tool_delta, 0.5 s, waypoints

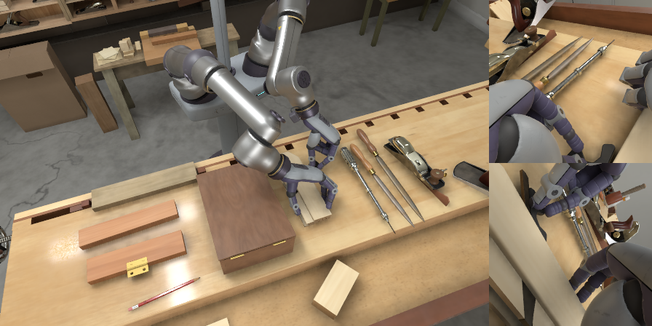R 142 753 439, 23 87 -44, 94 -8 34, 66, tips 16 9 137, 26 91 138, 6 92 138, -15 84 134. L 172 745 574, -18 94 -30, -97 -12 22, 0, tips 18 -40 138, 23 -63 137, 5 -34 88, -11 -28 71. Camera 1674, -4 79 61, 100 5 0

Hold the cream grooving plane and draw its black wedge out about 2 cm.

R497496503500499501485t504535494i498475496m500485497r500500500 L482495499500498499500t503461481i497531483m500501493r500500500
